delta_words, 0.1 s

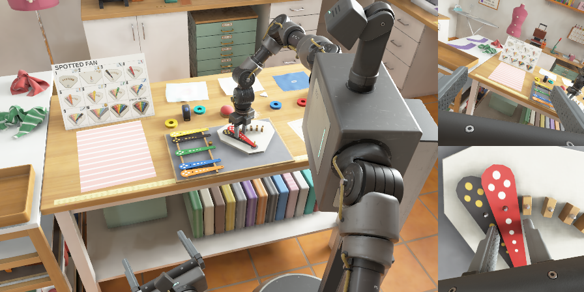R 107 1108 1376, -3 100 3, 78 0 62, 33. L -121 677 459, -49 9 87, 86 -9 49, 110. Camera 1152, 1 65 76, 100 -1 0

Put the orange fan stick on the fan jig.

R right 1 up 4 near 1 ccw 1 open 10 L tipaway 0
